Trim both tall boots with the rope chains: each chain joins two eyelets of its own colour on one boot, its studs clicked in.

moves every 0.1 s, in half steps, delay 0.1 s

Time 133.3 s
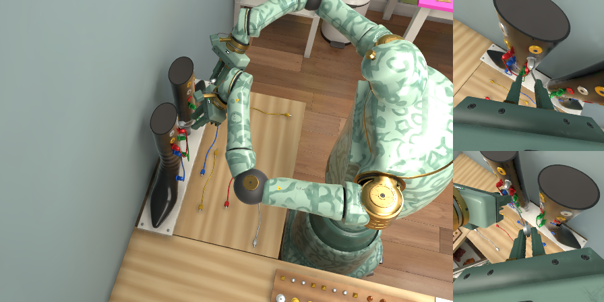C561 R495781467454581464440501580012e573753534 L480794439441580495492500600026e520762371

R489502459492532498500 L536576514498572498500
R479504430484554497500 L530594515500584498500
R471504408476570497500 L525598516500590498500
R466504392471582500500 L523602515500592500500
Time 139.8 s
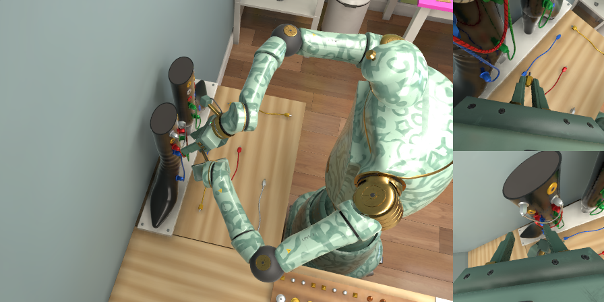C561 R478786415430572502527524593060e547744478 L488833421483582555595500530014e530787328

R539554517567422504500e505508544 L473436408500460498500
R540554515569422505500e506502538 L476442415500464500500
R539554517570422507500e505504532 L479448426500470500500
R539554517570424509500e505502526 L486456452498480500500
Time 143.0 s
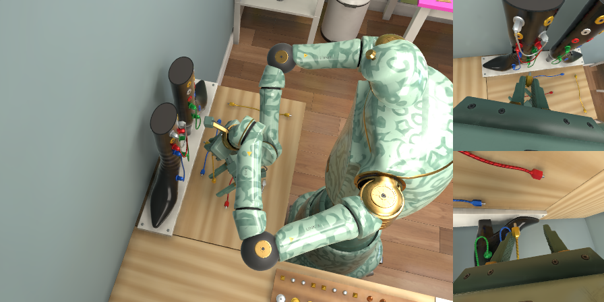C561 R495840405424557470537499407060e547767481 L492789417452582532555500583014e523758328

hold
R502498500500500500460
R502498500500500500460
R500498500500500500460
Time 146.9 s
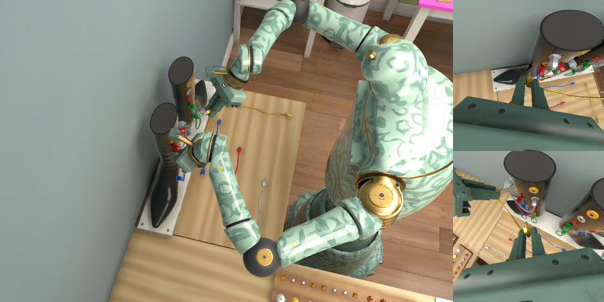C561 R491781439449582473455501589012e557747514 L469791408453581534558500581014e525762326

hold
hold
hold
hold
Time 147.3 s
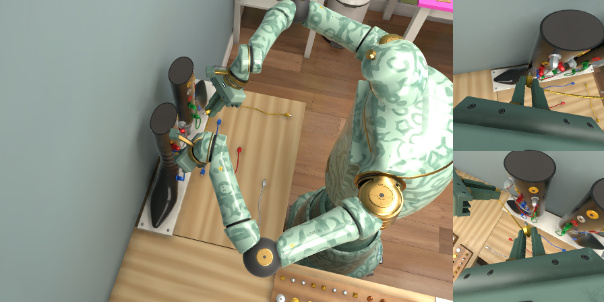C561 R491781439449582473455501589012e557747514 L469791408453581534558500581014e525762326

hold
hold
L492502510
L485506523
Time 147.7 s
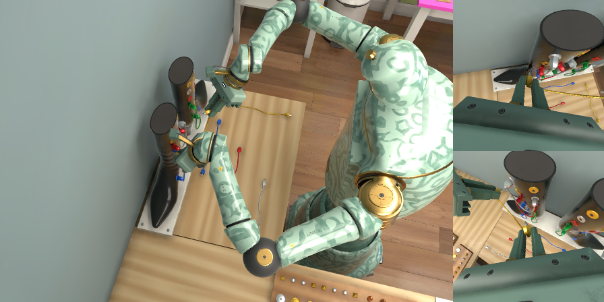C561 R491781439449582473455501589012e557747514 L469791408453581534558500581014e525762326

L489508532
L496506538
L507502534
L514498528
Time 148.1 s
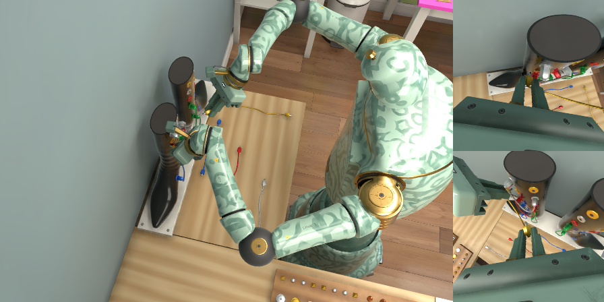C561 R491781439449582473455501589012e557747514 L467792416453582534558500581014e522763332

L511498517
L502498511
L492498508
L488498508
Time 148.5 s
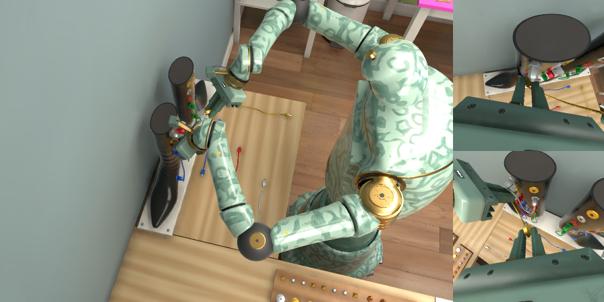C561 R491781439449582473455501589012e557747514 L468792419453582534558500581014e522763335

L490500506
hold
hold
hold
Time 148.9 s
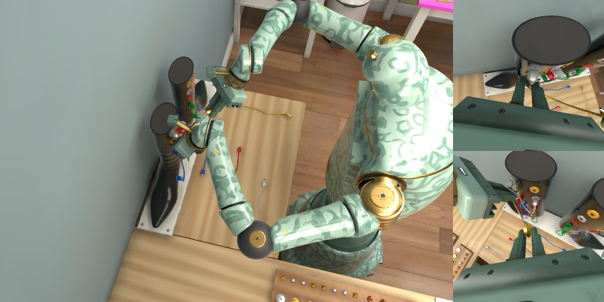C561 R492780438449582473455501589012e557747514 L468792420453582533558500581014e521763337

hold
L493500505502500500500
hold
L495500503
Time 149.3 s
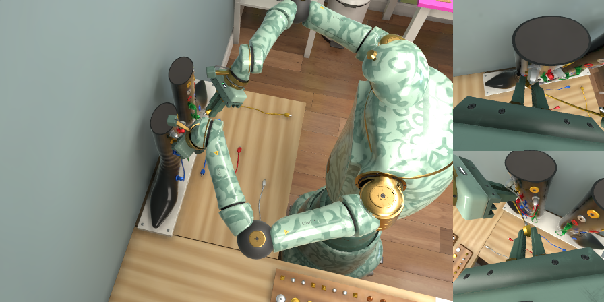C561 R492780438449582473455501589012e557748514 L468792420454582534558500581014e521763337

L500500502
L502500500
L504498499
hold
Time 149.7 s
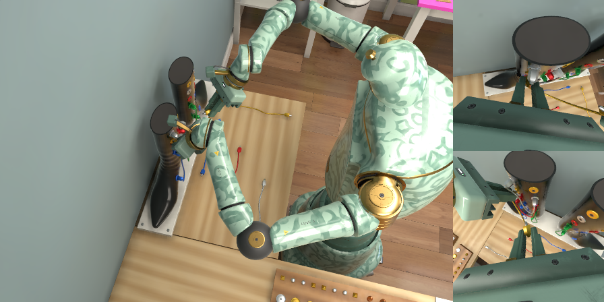C561 R491781439449582473455501589012e557748514 L468792420453582534558500581014e521763336

hold
hold
L504498501500500500510
L504498501500500500504
L502498500
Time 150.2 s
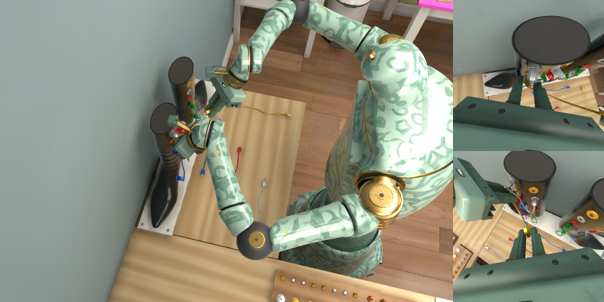C561 R491781439449582473455501589012e557747514 L468792420453581534558500581023e521763336

L500500498
L515506487
L529510478
L527506481
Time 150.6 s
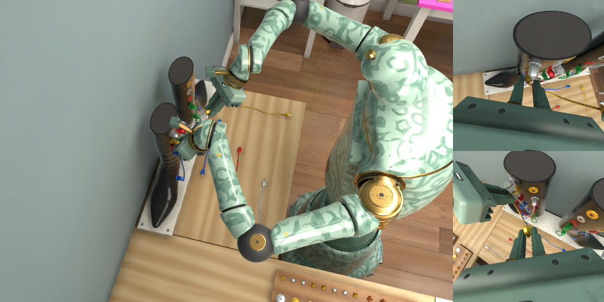C561 R491781439449582473455501589012e557747514 L470793418453582534558500581018e522763334

hold
hold
hold
hold
